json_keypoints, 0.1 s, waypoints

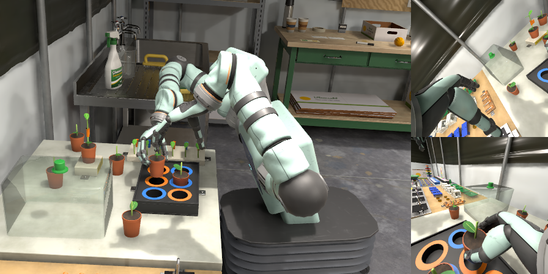R 451 25 102, -25 59 -77, 92 39 0, 41, tips 13 10 105, 17 64 105, 4 63 106. L 410 304 277, 0 0 -100, -100 0 0, 81, tips 13 10 103, 18 -89 104, 3 -90 105. Base. Camera 496 1231 704, -14 -91 -40, -99 12 7
{"right": {"points": [481.3, -45.7, 194.3, 423.3, 13.3, 102.2, 479.2, 37.0, 102.2], "thumb": [13.2, 10.1, 104.7], "index": [17.5, 63.8, 105.4], "middle": [3.7, 63.1, 105.8]}, "left": {"points": [409.9, 304.4, 397.3, 359.4, 304.1, 277.4, 460.0, 304.3, 277.3], "thumb": [12.7, 10.4, 103.3], "index": [17.8, -89.1, 104.2], "middle": [3.5, -89.6, 105.2]}, "base": [0.0, 0.0, 0.000]}

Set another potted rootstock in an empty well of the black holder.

{"right": {"points": [480.8, -44.9, 167.0, 429.5, 16.8, 74.9, 472.1, 34.9, 74.9], "thumb": [13.9, 22.6, 103.6], "index": [17.1, 56.9, 104.4], "middle": [3.1, 58.2, 104.3]}, "left": {"points": [409.9, 304.8, 397.2, 359.5, 304.6, 277.2, 460.1, 304.7, 277.2]}, "base": [0.7, 1.0, 0.000]}
